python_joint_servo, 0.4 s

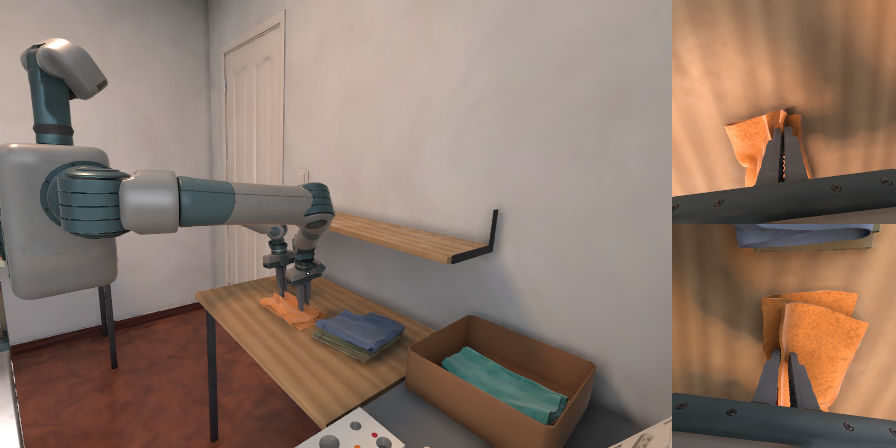R joints 90 16 -122 75 95 -48 -23, 715 -73 29, 14 13 -98, -98 14 -12, 14. L joints 81 15 -105 65 92 -64 -48, 723 58 36, 4 -12 -99, 99 -14 5, 3. Torso joints 683. Base. Camera -67 -921 564, 73 66 -19, 67 -74 4
right.servo_j([1.562, 0.281, -2.134, 1.316, 1.655, -0.839, -0.408])
right.gripper.move(0.014)
left.servo_j([1.417, 0.262, -1.826, 1.142, 1.606, -1.120, -0.834])
left.gripper.move(0.003)
torso.move(0.683)
base.move(0.000, 0.000, 0.000)

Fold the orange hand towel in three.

right.servo_j([1.565, 0.297, -2.140, 1.332, 1.640, -0.835, -0.401])
left.servo_j([1.417, 0.262, -1.826, 1.141, 1.607, -1.120, -0.833])
left.gripper.move(0.004)
base.move(0.000, 0.000, 0.001)
